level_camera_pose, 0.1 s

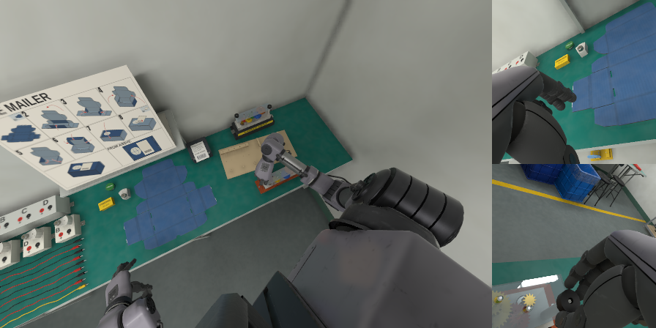R 98 822 241, -1 100 0, -34 0 -94, 25, tips 16 27 124, 22 70 126, 5 64 125, -11 40 66, -27 37 60. L -398 723 -166, 0 100 0, 74 0 -67, 96, tips 15 12 123, 26 -105 124, 5 -106 125, -16 -106 122, -40 -102 103. Base. Camera 1729, 0 93 36, 100 0 0
R524706310499600500466500406025t500500500i500500500m500500500r500500500l500500500 L401681209500600500574500433096t500500500i500500500m500500500r500500500l500500500 B500500500

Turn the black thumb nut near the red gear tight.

R525705310500600499476499403015t500508498i499492498m500498499r500501498l500501498
